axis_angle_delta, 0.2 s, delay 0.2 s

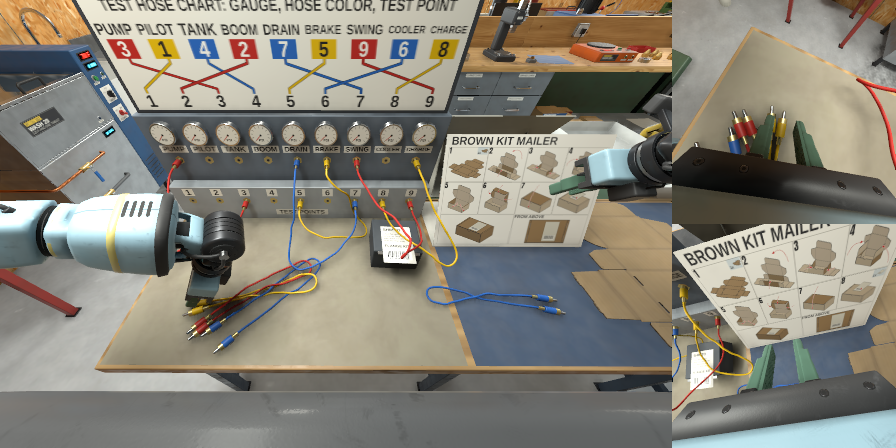R 504 -438 262, 57 0 -82, 0 -100 0, 27. L 393 317 51, -12 56 -82, 98 21 0, 27. Base. Head 0 47. Camera 143 0 549, 68 0 -73, 0 -100 0

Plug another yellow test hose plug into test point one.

right position: 0.0 0.0 0.1; rotation: 0.37 -0.92 0.10 0.1
left position: 0.0 0.2 0.0; rotation: -0.90 -0.43 -0.09 1.0; gripper: 2.4
base: 0.0 0.0 0.0
head: 0.0 -0.1
